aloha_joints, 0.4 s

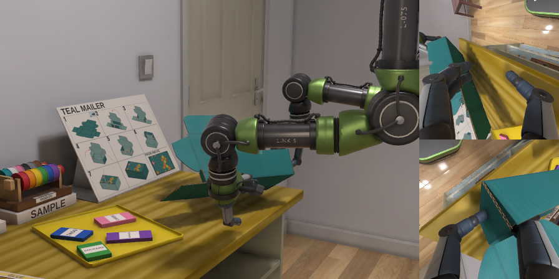R joints -14 -1 97 -8 -102 -58, 462 -79 100, 16 48 -86, 28 82 51, 7, tips 0 -11 141, 12 14 145, -12 13 145. L joints 25 -9 96 13 -88 -106, 401 221 80, 16 -78 -60, -7 60 -80, 59, tips 0 39 146, 12 -38 147, -12 -38 147. Torso joints 801. Base. Camera -248 1217 478, 59 -78 -20, -80 -60 1
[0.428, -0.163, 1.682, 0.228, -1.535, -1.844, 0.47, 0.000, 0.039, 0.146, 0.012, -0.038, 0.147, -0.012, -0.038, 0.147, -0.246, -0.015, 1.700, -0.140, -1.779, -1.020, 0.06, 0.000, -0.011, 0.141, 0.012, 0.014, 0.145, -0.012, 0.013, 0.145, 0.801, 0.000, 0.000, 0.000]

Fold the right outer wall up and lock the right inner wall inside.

[0.295, -0.176, 1.686, 0.255, -1.428, -1.752, 0.37, 0.000, 0.031, 0.146, 0.012, -0.030, 0.147, -0.012, -0.031, 0.147, -0.325, 0.020, 1.552, -0.089, -1.774, -0.594, 0.00, 0.000, 0.010, 0.131, 0.012, -0.006, 0.135, -0.012, -0.007, 0.134, 0.801, 0.000, 0.000, 0.000]
